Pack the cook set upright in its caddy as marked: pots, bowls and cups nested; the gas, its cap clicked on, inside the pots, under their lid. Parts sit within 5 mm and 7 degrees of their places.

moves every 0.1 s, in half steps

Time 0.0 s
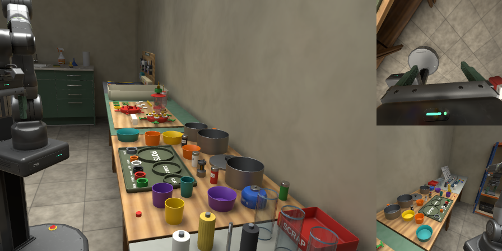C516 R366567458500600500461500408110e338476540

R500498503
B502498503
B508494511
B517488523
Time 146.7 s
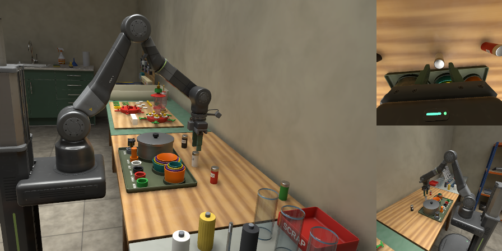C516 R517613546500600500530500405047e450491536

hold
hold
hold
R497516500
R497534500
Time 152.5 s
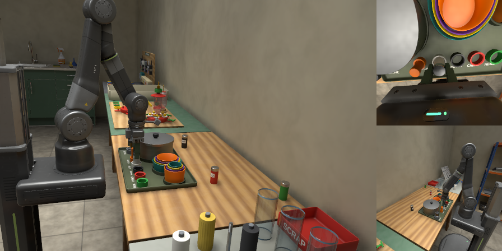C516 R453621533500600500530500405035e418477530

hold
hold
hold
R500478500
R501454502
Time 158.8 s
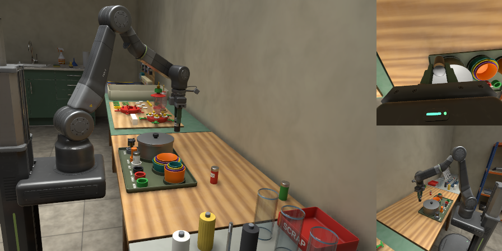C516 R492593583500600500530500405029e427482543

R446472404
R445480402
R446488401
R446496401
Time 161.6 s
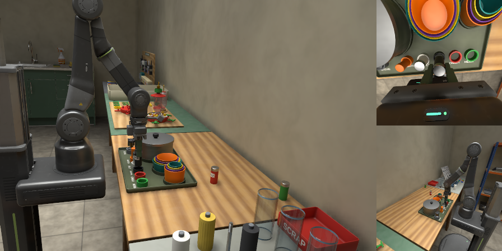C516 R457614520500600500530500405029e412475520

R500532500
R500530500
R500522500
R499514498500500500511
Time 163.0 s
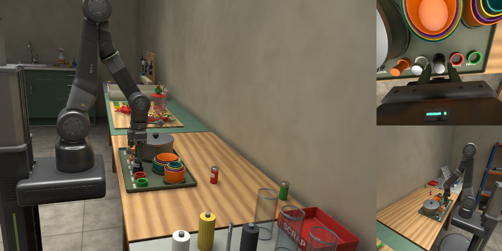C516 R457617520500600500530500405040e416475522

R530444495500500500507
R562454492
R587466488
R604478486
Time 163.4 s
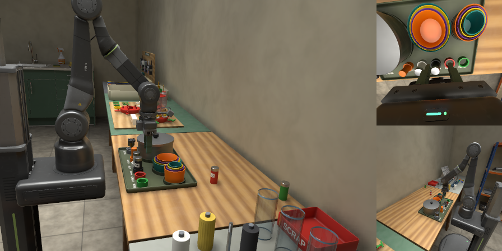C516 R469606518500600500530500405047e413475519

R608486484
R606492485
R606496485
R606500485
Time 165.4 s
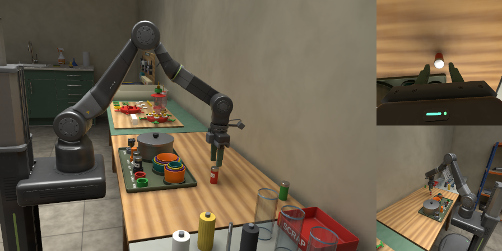C516 R535613508500600500530500405047e463497519

hold
hold
hold
R497516500
R497532500
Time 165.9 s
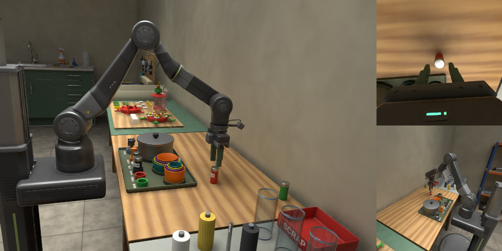C516 R535614508500600500530500405047e463497519

R500538500
R500534500
R497524500
R497514500
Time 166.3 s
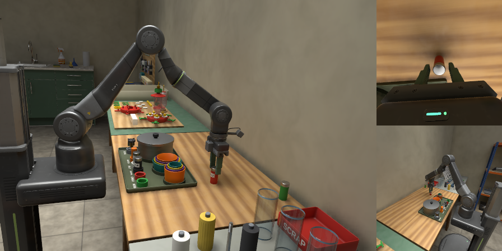C516 R535621508500600500530500405047e467500519

R497504500
R498500501
hold
R498498501500500500460
R497498500500500500460
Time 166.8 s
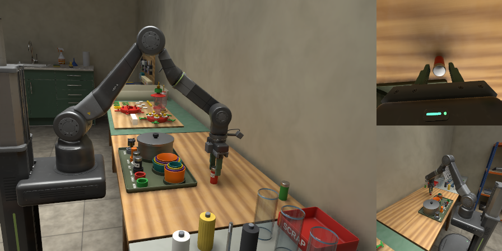C516 R535622508500600500530500405047e467501519

R497498500500500500460
R498498501500500500463
hold
hold
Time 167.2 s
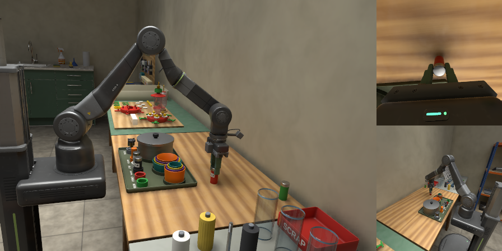C516 R535622508500600500530500405029e467501520

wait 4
R497476500
R493452498
R473430499
R452420499
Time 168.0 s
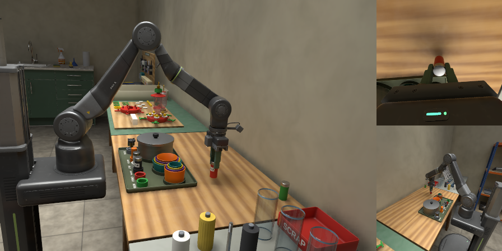C516 R533613508500600500530500405029e461496519

R428426499
R411442498500500500500
R401456499
R397466497
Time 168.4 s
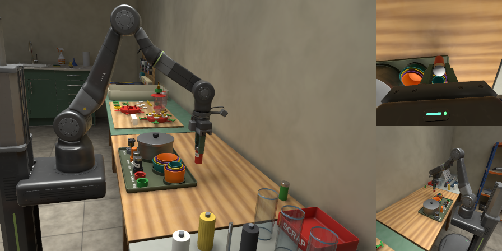C516 R515600508501600500530500405029e443484518

R395476498
R392484498
R391492496
R392500498
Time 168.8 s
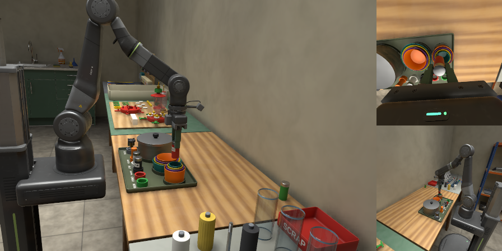C516 R492597507501600500530500405029e423477517

R394510497
R397520497
R402536497
R414550498
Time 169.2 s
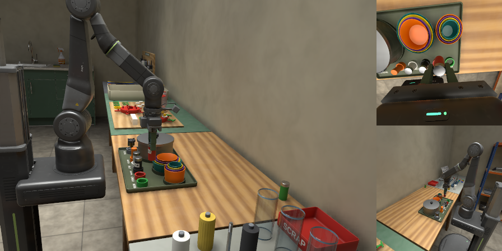C516 R472600507500600500530500405029e409474516

R443554499
R470548499
R487534501
R496518501
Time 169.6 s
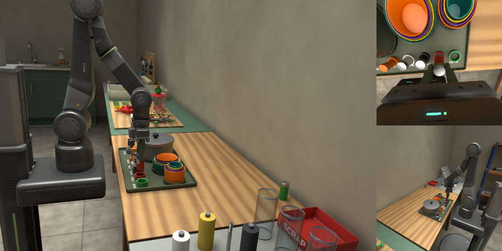C516 R461612507500600500530500405029e413475516

R500506500
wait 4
R500500500
hold
hold
R500500500
hold
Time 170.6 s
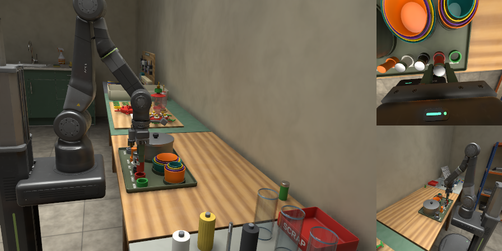C516 R461613507500600500530500405029e415475517

hold
R500512500
R497526500
R498532501
R500530500
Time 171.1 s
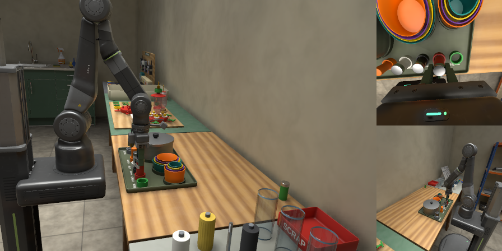C516 R461617507500600500530500405029e421476517

R500524500
R499514498500500500511
R497506500
hold
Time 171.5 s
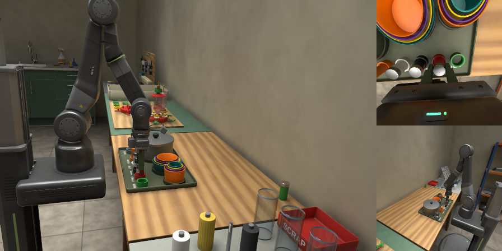C516 R461621506500600500530500405037e426478518

hold
hold
hold
R500478500
R503454500
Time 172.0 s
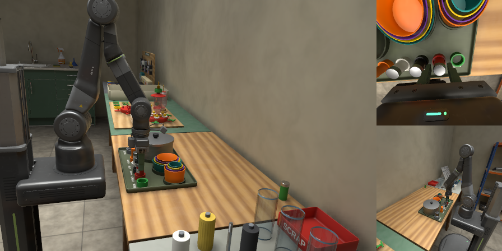C516 R461619506500600500530500405040e424477518

R511442498
R527442495500500497507
R560450490502500496500
R589462487502500496500
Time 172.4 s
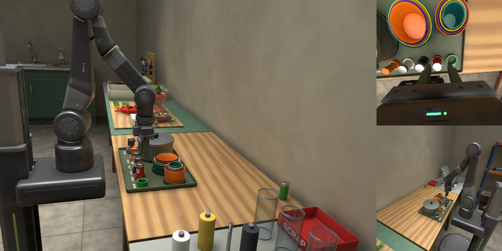C516 R466608506501600500530500405041e413474516

R605474483502500496500
R608480484500500494500
R606484482500500494500
R605488483502500493500
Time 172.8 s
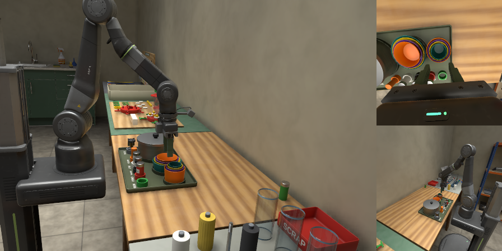C516 R491602502505600502530500405047e425477515

R605492483502500493500
R606492485502500493500
R606494482502500493500
R606496482502500493500
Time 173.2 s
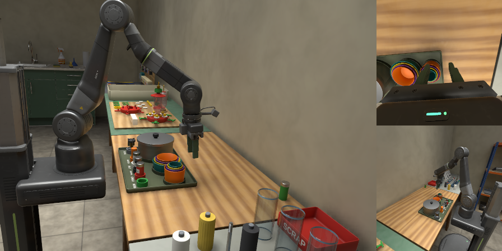C516 R515601498509600503530500405047e440483513

R605498483502500493500
R605500483502500493500
R605500483502500493500
R606502485502500493500
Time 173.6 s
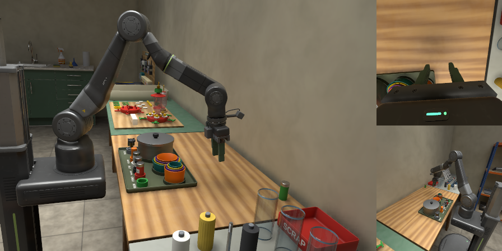C516 R538601494513599505530501405047e455491511

R605504483501500492500
R605504483
R605504483502500493500
R605508483502500493500
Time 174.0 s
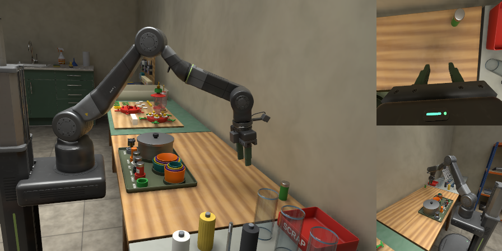C516 R562602490517598506530500405047e470504508

R603512482502500493500
R603514485501500492500
R603518485501500492500
R596522486502502493500
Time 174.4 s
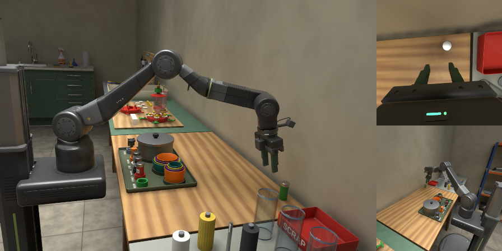C516 R584606486522597507530500405047e486522506

R576526487
R552524492500500494500
R527516498
R510510499
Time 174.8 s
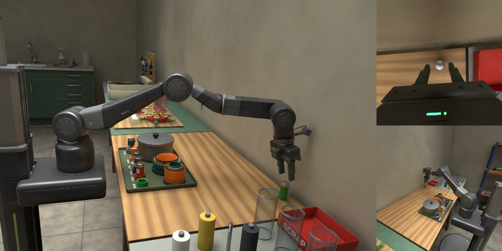C516 R597611484524597507530500405047e494539504

hold
R498500501
hold
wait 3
R494496502
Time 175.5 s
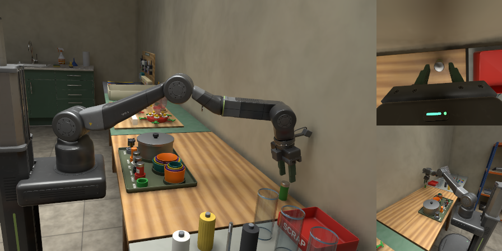C516 R598612484525597507530500404047e495540504

hold
hold
R498496501
hold
R498500501
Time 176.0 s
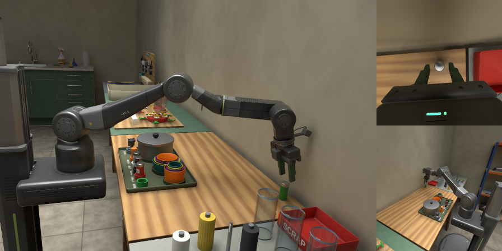C516 R597612484525597507530500404047e494539504

R496516501
R496530501
R498536501
R498534501
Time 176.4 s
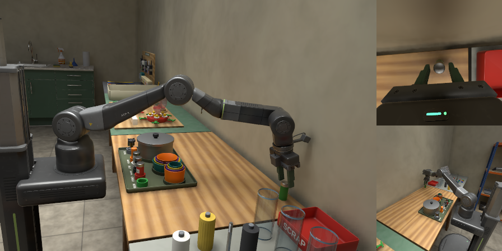C516 R597619484525597507530500404047e495541504

R498526501
R496512501
R496502501
hold
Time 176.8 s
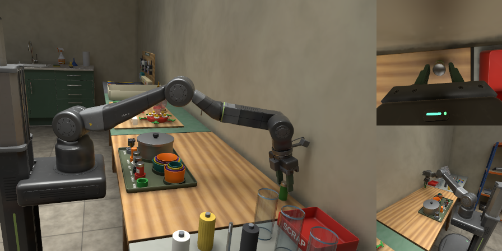C516 R597622484525597507530500404047e496542504

R498498501500500500460
R498498501500500500460
R498498501500500500460
R497496500500500500461
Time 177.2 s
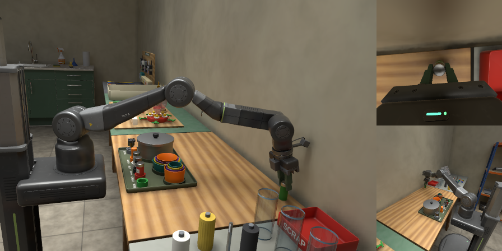C516 R597622484525597508530500405029e496543504

hold
hold
R497498503
hold
hold
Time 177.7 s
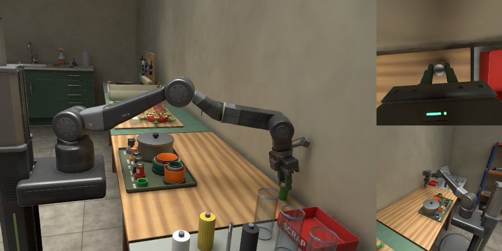C516 R597622484524597508530500404029e496543504

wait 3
R489478502
R474460504
R443448504500496500500
R416450507500494500500
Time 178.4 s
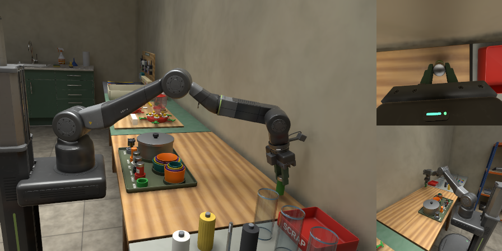C516 R592615484524597508531500405029e491532504

R400452507500494500500
R394460509500494500500
R393466508500494500500
R392468509500494503500
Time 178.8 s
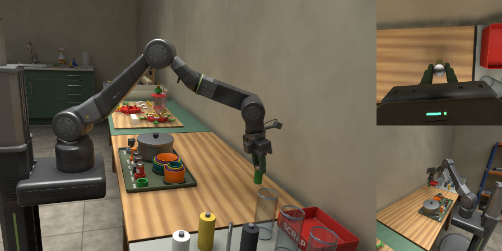C516 R570607486525596509535500406029e475509505

R390472508500494503500
R390474508500494500500
R390476508500494500500
R392478509500494503500
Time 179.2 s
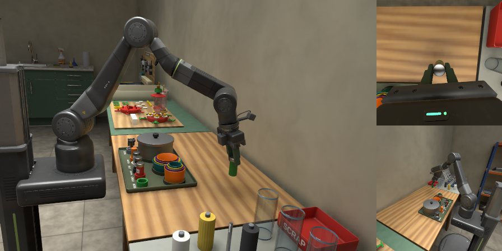C516 R549602487525596510538500408029e458493507

R392482509500494503500
R389484509500494500500
R387486508500494500500
R389488509501494502500
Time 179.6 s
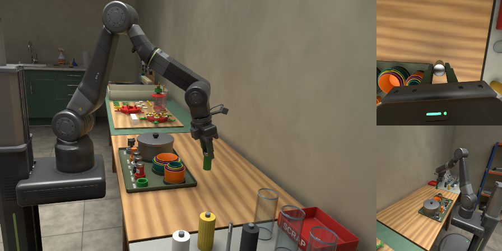C516 R522598489524596511543500410029e440483508

R390490508501492502500
R390494508498492501500
R389498509498494501500
R389502509500494500500
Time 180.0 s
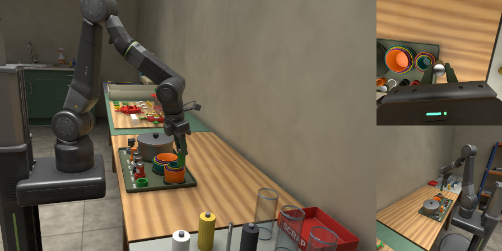C516 R499597491523597512548500412029e422477510

R390510508501494502500
R393518508501494502500
R399532508498494501500
R407544506498494501500
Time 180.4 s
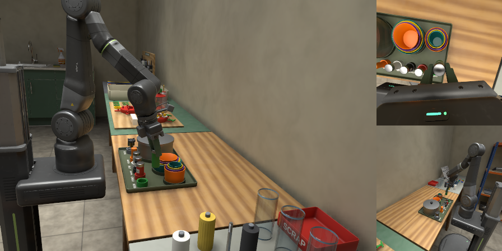C516 R476601493523596513552500414029e408474511

R435550504
R463548503
R484536503
R496520501
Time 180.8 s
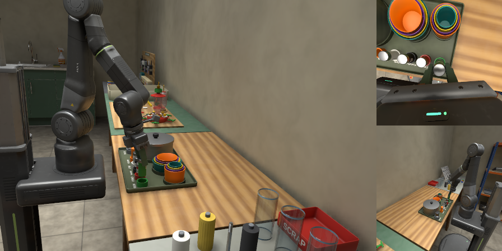C516 R466611494522597514553500415029e412474510

hold
R500500500
hold
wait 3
R503502500
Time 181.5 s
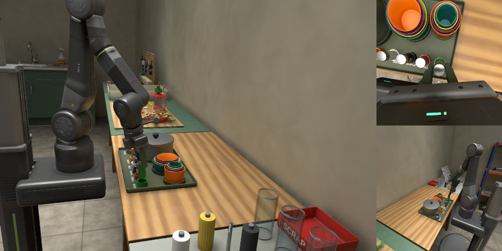C516 R466612494522597514553500415029e413475510

hold
hold
hold
R498512501
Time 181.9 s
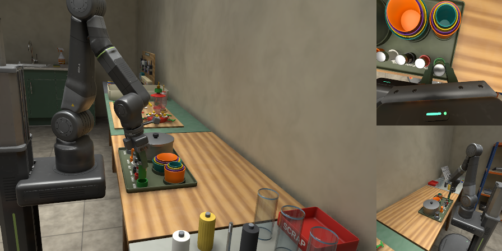C516 R466612494522597514553500415029e414475510

R498526501
R500532500
R500530500
R498524501
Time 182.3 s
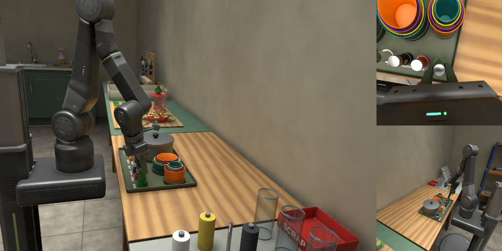C516 R466619494522597514553500415029e422477508

R498514501500500500511
R498506501
hold
hold
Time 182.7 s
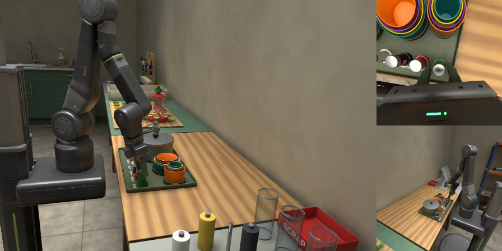C516 R466621494522597514553500415040e425477507

hold
hold
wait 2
R499476498
R500452497
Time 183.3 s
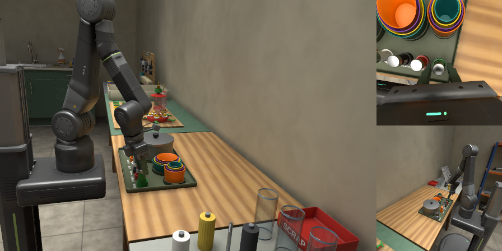C516 R466617493522597514553500415040e422477508

R499432487498500501500
R505422472495498507540
R509420447492500512540
R514426427490500516540
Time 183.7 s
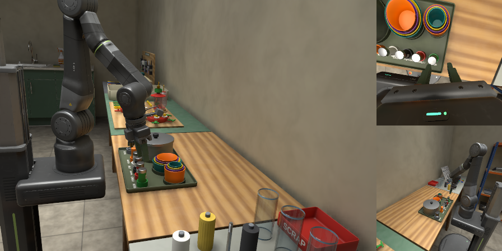C516 R467601485516598510553500415050e406474511

R516434415489500518540
R519444412487500519540
R515462423489500518530
R513482441491500513500
